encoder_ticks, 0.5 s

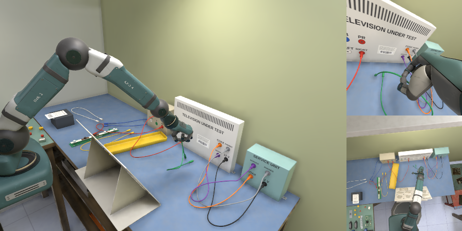R joints 21 35 98 8 21, 662 -205 167, 14 18 -97, 79 -62 0, 0, tips 18 38 106, 19 52 108, 6 45 63. Torso joints 623. Base. Camera 13 -795 720, 63 64 -43, 73 -68 5
2289,2448,3165,2139,2290,0,18,38,106,19,52,108,6,45,63,623,0,0,2048

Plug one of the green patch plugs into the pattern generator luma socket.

2247,2425,3226,2080,2373,0,19,46,102,21,45,104,6,44,63,623,0,0,2048
